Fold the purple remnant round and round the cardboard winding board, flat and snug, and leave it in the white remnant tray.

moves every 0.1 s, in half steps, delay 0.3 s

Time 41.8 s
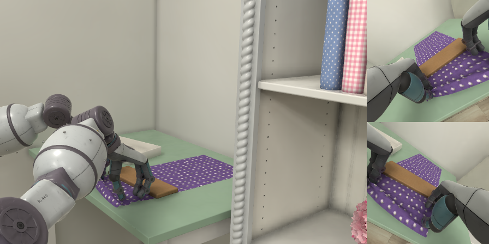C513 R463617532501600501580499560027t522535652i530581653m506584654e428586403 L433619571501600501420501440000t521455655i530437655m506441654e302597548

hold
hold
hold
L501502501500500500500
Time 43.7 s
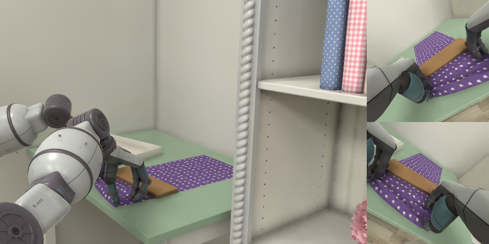C513 R460619531501600500580499560038t521529653i530587655m506588654e426588401 L433618571501600501420501440000t521455654i530437655m506441654e302597548

R508510503i500495500m500495500
R508510503t501505500i500495500m500495500
R507510505t501506500i500495500m500495500
R507510505501502499500t500506500i500495500m500495500
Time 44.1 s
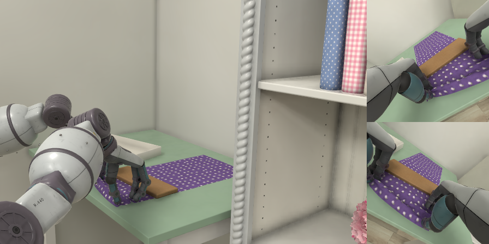C513 R460619531500600500580500561031t521531653i530582655m506582654e426588402 L433618571501600501420501440000t521455654i530437655m506441654e302597548

R508510503t501507500i500495500m500495500
R508510503t501508499i500494500m500495500
R508510503t501508499i500494500m500495500
R508510503t500508499i500494500m500495500
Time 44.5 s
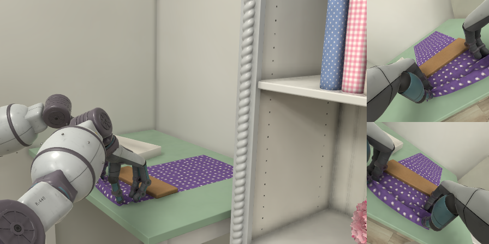C513 R462619532500600500580500560022t521534654i530576655m506576655e427587403 L433618571501600501420501440000t521455654i530437655m506441654e302597548

R507510505i500494500m500495500
R507510505t500505500i500494500m500495500
R507510505t501505500i500494500m500495500
R506510503t501506500i500495499m500495500
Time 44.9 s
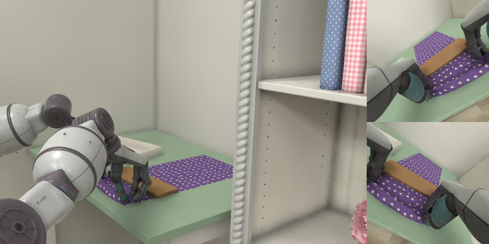C513 R463619533500600500580500560009t521540653i530569655m506570655e427587404 L433618571501600501420501440000t521455654i530437655m506441654e302597548

R504510502t501507500m500495500
Rt501504499i500497499m500499499
Rt501509497i500495498m500498498
Rt502515495i500493497m500497498
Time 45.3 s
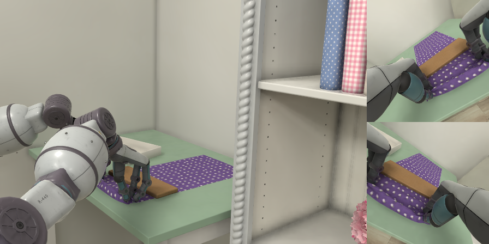C513 R464619534500600501580499560000t521543654i530563655m506564655e427587404 L433618571501600501420501440000t521455654i530437655m506441654e302597548

Rt502518495i500491497m500496499
hold
hold
hold
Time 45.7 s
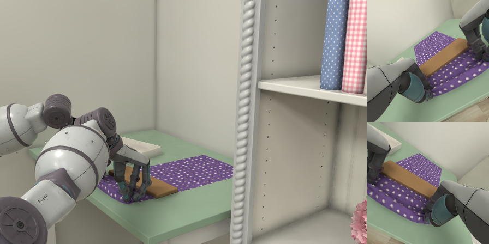C513 R464619534500600501580499560000t521543654i530560654m506561653e427587405 L433618571501600501420501440000t521455654i530437655m506441654e302597548

R501502499501498499500 L500494500
R497496494502498496500 L496486496501498499500
R484488485503498494500 L482482486503498494500
R467482476505498493500 L469482474505498493500
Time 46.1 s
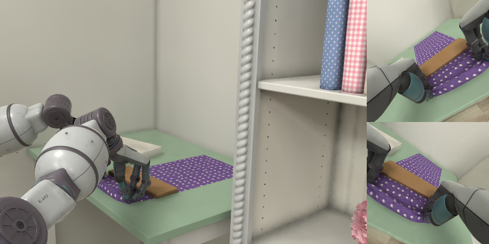C513 R464619534501600501580499560000t521545654i531562655m506560654e427587405 L433618571501600501420501440000t521455654i530437655m506441654e302597548

R456486467506500492500e491510454 L455488465506500492500
R449492462506500492500 L451492461506500492500
R451498461505500493500 L451500461506500495500
R456498467504500496500 L458498465504500496500
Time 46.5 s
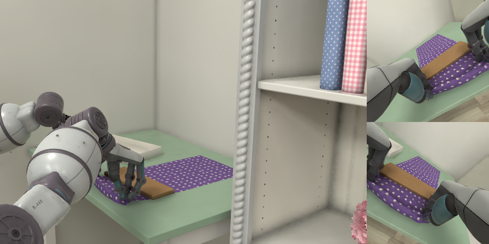C513 R460616530505600504579494561000t521545654i531562655m506560654e426588400 L429614567505600503421506439000t521455654i530437655m506441654e297599547

R470500476503500497500 L469500474503500497500
R481500485502500496500 L480502483503500497500
R489502494 L490502492
hold
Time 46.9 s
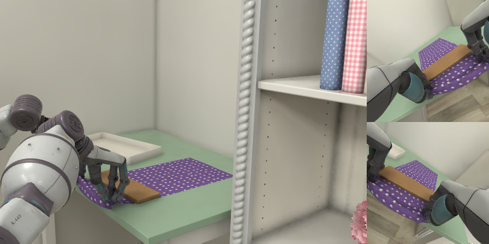C513 R450615522510599508578487561000t521545654i531562655m506560654e423591389 L419613560510599508421513439000t521455654i530437655m506441654e285602543

R501502501499500501500 L501500501499500501500
hold
hold
hold
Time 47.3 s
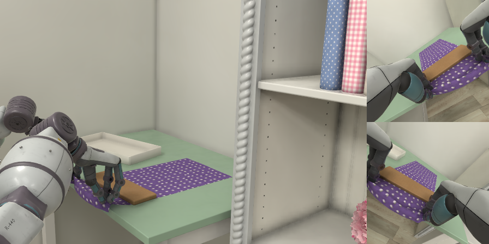C513 R448615521511599509578486561000t521545654i531562655m506560654e421592387 L417613558511599509422514440000t521455654i530437655m506441654e282603542

R510492505498496504500 L506496503497496503500
R521484511495494507500 L514488509494492505500
R540476523491492511500e538468536 L533478521491492511500
R551472535486492518500 L545474532488492516500
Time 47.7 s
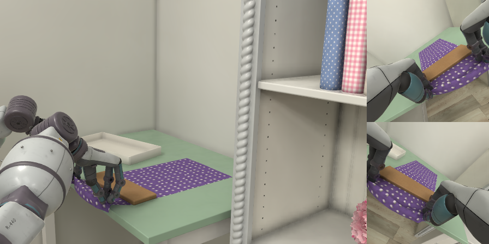C513 R448615521511599508578487561000t521545654i531562655m506560654e421592387 L417613558510599508422513439000t521455654i530437655m506441654e282603542

R557472545485494519500 L555474542485494519500
R554484545485498519500 L556484547484498518500e593460529
R549498542486500518500 L552500545485500516500
R541510536488500514500 L543514539488500514500
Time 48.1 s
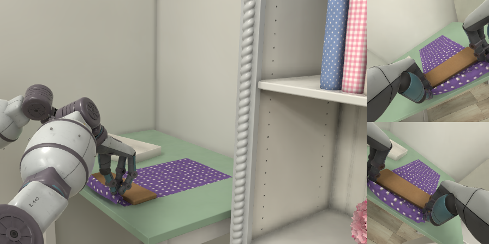C513 R457610527501600500575499566000t521546654i531562655m506560654e428586395 L424608563501600501425501434000t521455654i530437655m506441654e295601545

R526520523493500507500 L528524525492500510500
R514520509497500503500 L515522513
R504512502 L504512504
hold
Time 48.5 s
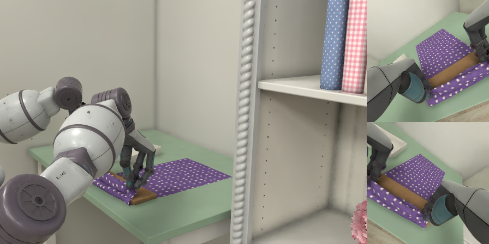C513 R466611535488599490574515565000t521546654i531562655m506560654e433579411 L434610572488599490426484435000t521455654i530437655m506441654e313593549

hold
L500502500
hold
hold
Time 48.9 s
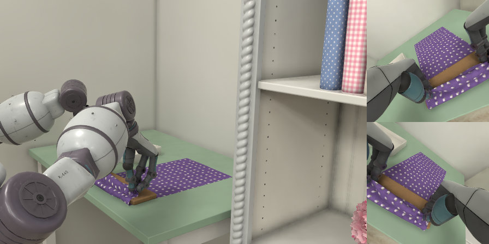C513 R467613536488599489574516565000t521546654i531562655m506560654e433579413 L435612573488599489426484435000t521455654i530437655m506441654e315592549

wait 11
Rt502511497i498495498m500501500 Lt502487496i500506498m500499500
Rt501500498i499507500m500512500 Lt501498498i500491501m500488501
Rt501490499i499518501m500517500 Lt501510499i500482501m500483501
Rt501486500i500521501m500518500 Lt501513499i500480500m500483500
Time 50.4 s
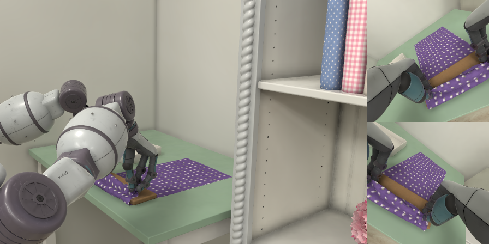C513 R467613536488599489574516565000t521546654i531562655m506560654e433579413 L435612573488599490426484435000t521455654i530437655m506441654e315593549

Ri500516500m500514501 Lt500513500i500485498m500486500
Ri500506499
Lt500502500
hold
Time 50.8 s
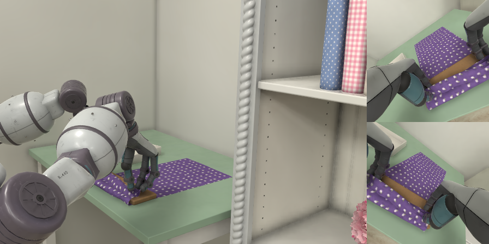C513 R467613536488599489574516565017t521539653i530577656m506575654e433579413 L435612573488599490426484435016t521461653i530424656m506425654e315593549

hold
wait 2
R501484501 L501484501
R506466500503500500500 L501466504500500497500
R516448491507500499500 L495448515500500492500
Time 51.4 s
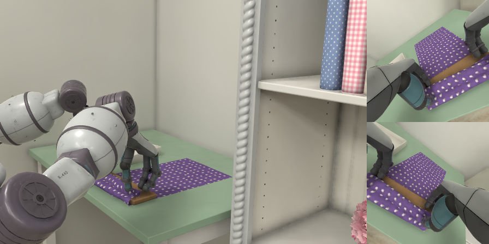C513 R467613536488599489574516565030t521532653i530583655m506583655e433579413 L435612573488599490426484435030t521468653i530416655m506417654e315593549

R527444476513500499500e519486464 L479444527499498487500
R542444457521502500500 L460446545497498479500
R550454442528502501500 L446456554496498474500
R544468447524502503500 L451470547495498477500
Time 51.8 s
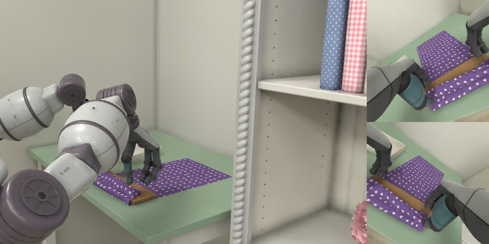C513 R469606535489599492574514566030t521532653i530583655m506583655e434578412 L435606575491599490426486435030t521468653i530416655m506417654e315591550

R532478463517500501500 L466480534497500484500
R516490482508500500500 L484494518498500491500
hold
hold
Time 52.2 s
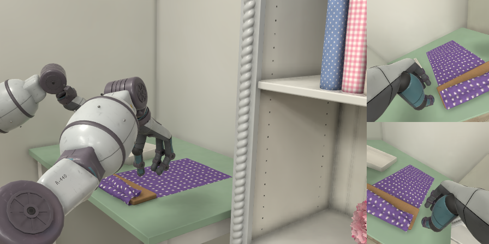C513 R478596526488599509575503566030t521532653i530583655m506583655e436577397 L426596584508599488425497434030t521467653i530416655m506417654e302593553

hold
hold
hold
L500500500t505498500i500495501m500499500
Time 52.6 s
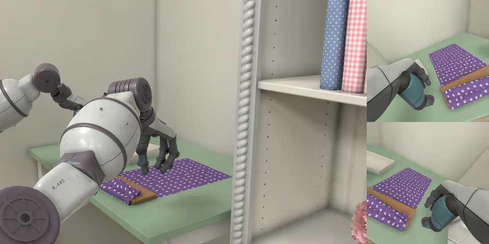C513 R480595524488598513575500566030t521532653i530583655m506583655e436578394 L424595587512598487425500434030t521467653i530416655m506417654e299594554

Lt535482497i501472501m500484505
Lt558459482i504436488m500457505
Lt558437462i506423472m500420489
Lt527428447i506441469m501419473
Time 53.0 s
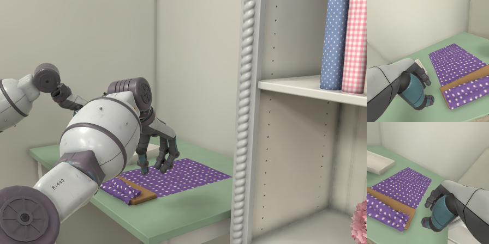C513 R480595523488598513575500566030t521532653i530583655m506583655e436578394 L424595587511598487425500434031t522467653i530415655m506417654e299594554

Lt496442454i504468476
Lt487469474i502487487m501478485
Lt492491494i499499500m500496497
L500500500t498509507i492527522m499522513
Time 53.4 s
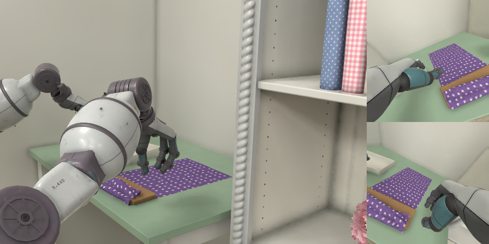C513 R480595524488598513575500566030t521532653i530583655m506583655e436578394 L424595587511598487425500434048t592407618i535337633m506340649e299594554

Lt492526516i488568537m499587517
Lt478542514i490599528m501619477
Lt462551502i497588509m503594449
Lt464544492i501552497m503542444
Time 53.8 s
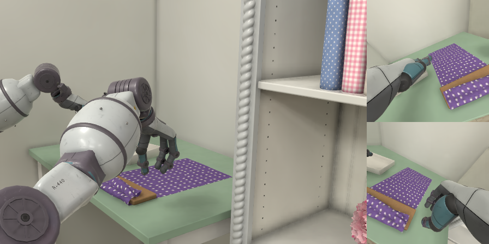C513 R480595524488598513575501566030t521532653i530583655m506583655e436578394 L424595587511598487425500434030t579378597i535331629m506323638e299594554

Lt474529491m501509472
Lt486515496i500503498
Lt492505496
Rt506502500i500506501m500501500 Lt498502498i501505498m500500499
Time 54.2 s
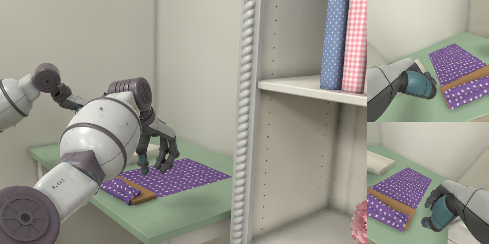C513 R480595524488598513575501566030t521532653i530583655m506583655e436578394 L424595587511598487425500434000t545430607i526437655m508443603e299594554

Rt534517497i501523501m500515504 Lt498500497i500500501
Rt558540482i504559491m500555503 Lt497500497
Rt558562462i507581470m500578491
Rt528572448i506565468m501584469
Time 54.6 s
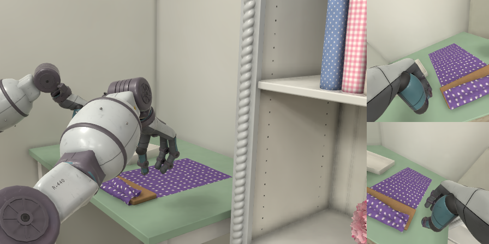C513 R480595524488598513575501566031t522533653i530584655m506584655e436578394 L424595587511598487425500434000t533445603i526440653m508446593e299594554

Rt497559452i503531478 Li500501500
Rt482536472i501508492m501525480
Rt490512491i499497503m500505495
Rt496494506i493476519m499476517
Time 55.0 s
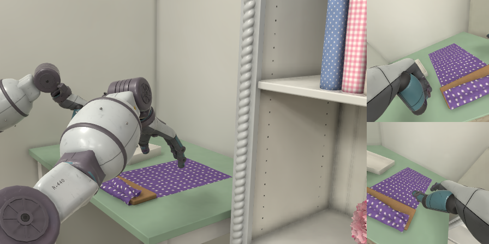C513 R480595524488598513575501566051t592592619i536665633m506663648e436578394 L424595587511598487425500434000t530445600i526439654m508446593e299594554

Rt493474516i488436533m499417524
Rt480457516i490403525m501379487
Rt465446504i496419510m503401450
Rt465454493i500454498m502451442
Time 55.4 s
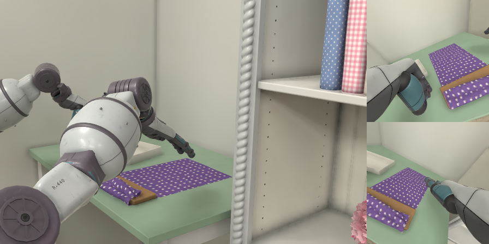C513 R480595524488598513575500566029t576625594i535666632m506682634e436578394 L424595587511598487425500434000t530446600i526440654m508446593e299594554

Rt474470492i501485497
Rt488487496i500497499m501497489
Rt496497497
R497508497504500496500t497497498i500494499 L496508498503500494500
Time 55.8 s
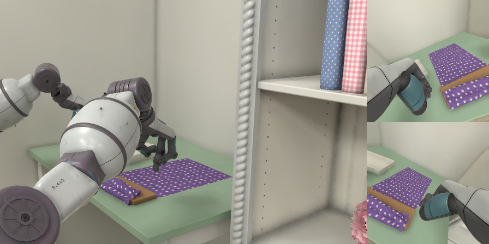C513 R480595524488598513575500566000t544570606i525569656m508557604e436578394 L424595587511598487425500434000t530446600i526440654m508446593e299594554

R493522490515498489500i500496499 L489520494509502483500
R487536482526498481500i501494499 L481534488516502472500
R483546475537498475500 L474544483522502461500
R479554471541496471500 L471552480523504454500
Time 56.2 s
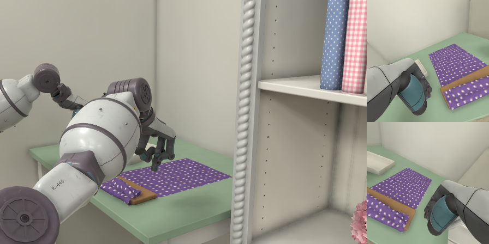C513 R480595524489598514575499566000t532556601i525565655m509554593e436578393 L424595587513598487425501434000t530446600i526440654m508446593e298594553

R479558471543496470500 L471556480525504453500
R481560479543496470500i500499500 L477558483526502455500
R482568486540498469500i500500501 L482566484526502457500
R482564498534498472500 L494562481524502464500
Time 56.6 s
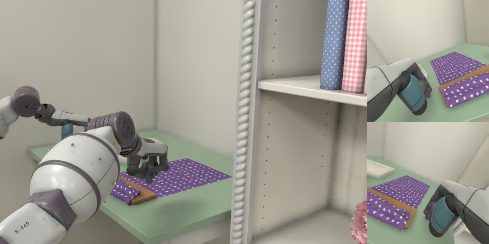C513 R478604520505593537571471564000t529555600i526559653m509554593e423589375 L420604584537593500428529437000t530446600i526440654m508446593e278604541

R481552509522500477500 L507548481518502475500
R484534515512500486500 L515532484511500485500
R487520515 L515518487
R491510514501502499500 L512510486501500499500
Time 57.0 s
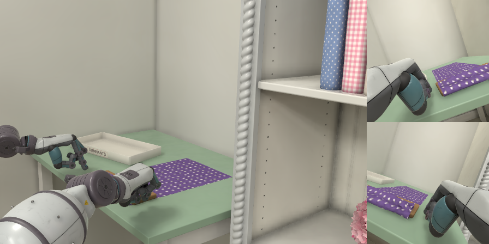C513 R474616518522576561559440553000t529554600i526560654m509554593e401602366 L418616581563576515440560447000t530446600i526440654m508446593e262612521

R489506512 L511506488501500499500
R491504508 L506504492
R496500504
hold
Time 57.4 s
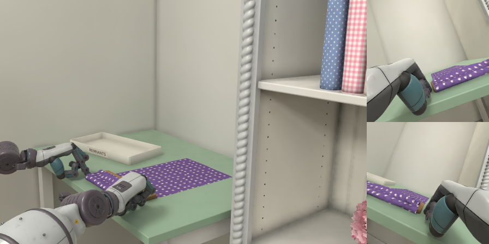C513 R472621521527571565556433550000t529554600i526560654m509554593e392608370 L421620578568571518444566450000t530446600i526440654m508446593e264614514

hold
Li500501500
R497500503501498499500i500499500 L502500496501500499500
R496496504504498496500 L503496494503500497500
R494494503506500495500 L503494494504500496500
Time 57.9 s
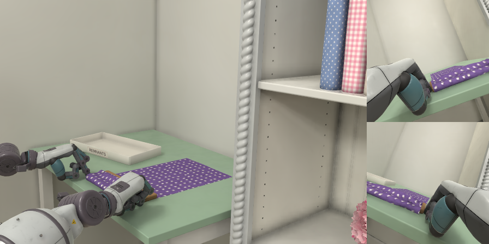C513 R471621522527571565556433549000t529554600i526560654m509554593e391609371 L422620577568571519444567451000t530446600i526440654m508446593e265615513

R493494501504502496500i500499500 L503492497503502494500i500501500
R490494501503502497500i500499500 L503496497502504496500i500502499
R487496501501504499500 L506498500501506499500i500502500
R485500498500506500500 L506500503501508499500
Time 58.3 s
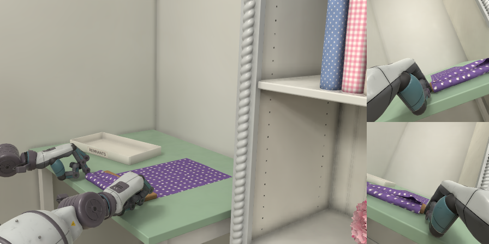C513 R471620522529569567554431548000t529554600i526560654m509554593e389609371 L422620577569569521446569452000t530445600i526440654m508446593e265616511

R483500496500508500500 L506498503500508500500
R486500496500506500500 L504500499499506501500
R489504499499504501500i500499500 L504502499499504501500i500498501
R494506503498502504500 L506506497497504503500i500497501
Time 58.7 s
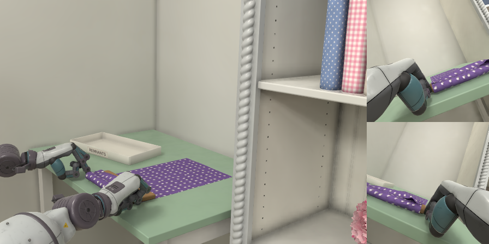C513 R469620521532568566555430546000t529554600i526559653m509554593e383612373 L422619578571568519445571455000t530445600i526442653m508446593e263614516

R498508504495500507500 L504506499494502505500i500498501
R498506504495500507500 L503506497494502505500
hold
L502500496499500501500i500504499
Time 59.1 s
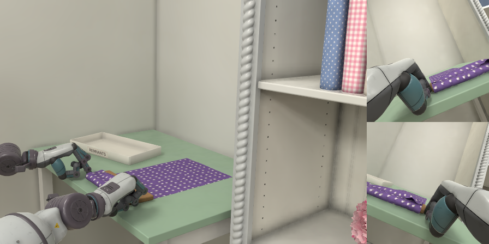C513 R467620520533569565557431544000t529554600i526560654m509554593e378614374 L423620578571569516443569456000t530445600i526439654m508446593e262612522

Li501505498
Li501505498
Li501505498
Li500501500
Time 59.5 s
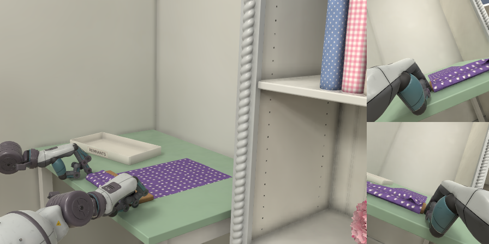C513 R467621520531571563559433545000t529554600i526560654m509554593e380613374 L423621578569571514441567455000t530445600i525438654m508446593e262611523

R498496504497500506500 L504496496496500504500
R503488506491498514500e551480491 L506488497489500512500i500502499
R503478506483498523500e581466488 L506478497483500523500
R499468501476498533500 L503468494476500533500
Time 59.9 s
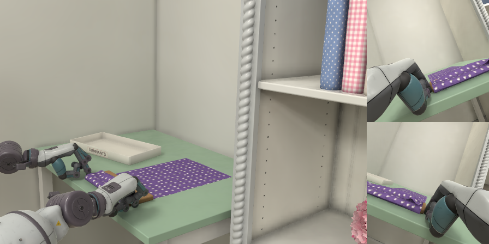C513 R467621520531571563560434546000t529554600i526560654m509554593e380613374 L422620578569571514441566454000t530445600i526440654m508446593e262611523

R490466498468500540500 L498466491468500540500
R485462495467500544500 L489462488464502544500i500499500e540456588
R479464492464498546500 L487462485464502546500e550454587
R478466490462498548500 L485466484465502548500i500498500e561456577
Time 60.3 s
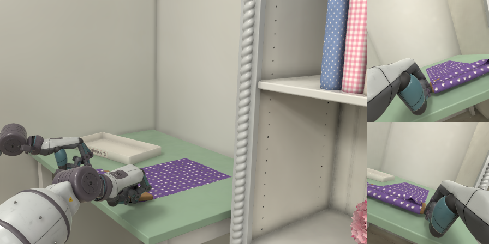C513 R467617519516584552570453554000t529554600i526559654m509554593e394608372 L422616577554584503431547446000t530445600i526442653m508446593e265608531

R479470489462498548500 L485470484462500548500i499497501e570458566
R482474492465498548500 L488472484462500548500i501504499
R486476494465498548500 L491476487462502548500i501507498
R490480498462498548500 L496478493464502546500i502509497
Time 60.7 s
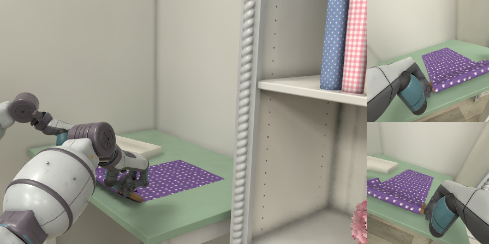C513 R462610516486595529579493560000t529554600i526559654m509554593e411599379 L418610574524595480421507439000t530445600i526440653m508446593e275599548

R496484504464498546500 L503484497464502546500i501505498
R504490510465498545500 L510490502465502545500i501505498
R513496518467498544500e547444587 L521494508467502544500i501505498e591436541
R524500527467498541500e558424582 L532498517470502541500e588416552
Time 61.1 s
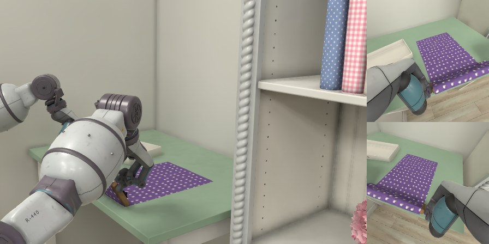C513 R459606513454589504574535557000t529554600i526559654m509554593e424591393 L414605571493589455426465442000t530445600i527445652m508446593e291591558

R531502531471500537500e559416576 L537502526473500535500e586416544
R534504531477500529500i500499500e546422572 L537506526476498530500e582426528
R534504529485500519500e534432561 L534504526483498520500e570434520
R534502526492500510500e525446548 L533502527492500510500e553442517
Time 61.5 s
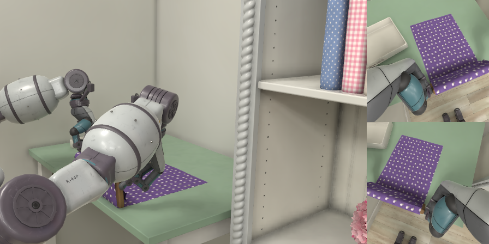C513 R462605516429569484557569545000t529554600i526559654m509554593e434579411 L418604574467569436442431456000t530446600i527448651m508446593e311578567

R534506526498500504500e513460545 L533506527498500504500i500502499e543454509
R535514527 L534512529
R535518527503502494500 L537518529504500496500
R533524524506502489500 L531524526509500489500
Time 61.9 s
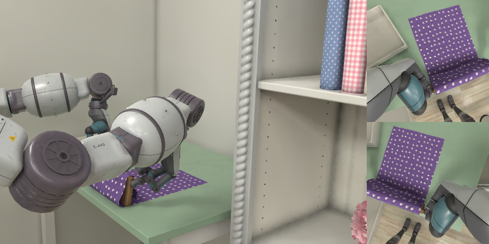C513 R470606521421557477547580537000t529554600i526559653m509554593e442564424 L425606579458556429452420464000t529446600i528448651m508446593e326563572

R526528520512500484500 L526528520514498482500i500501499
R519532515515500478500 L519530515518498478500
R514534509520500474500 L512532511521500476500
R510532505521500473500 L508532506521500473500
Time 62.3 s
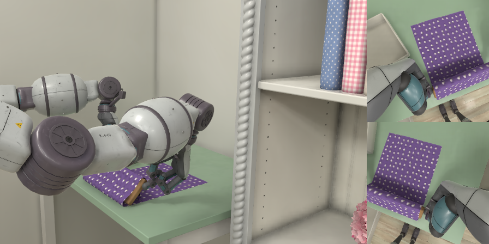C513 R477611527423561480550577539000t529554600i526559653m509554593e442559432 L432610585461560430449423462000t529446600i527448650m508446593e334558571

R506524500518502475500e486546448 L506524503518500475500i500501500e449542498
R503512500514502482500 L501512501514500482500
R501504499509500489500 L497504503509498489500i500502499
R503498494507500493500 L494500505505498493500
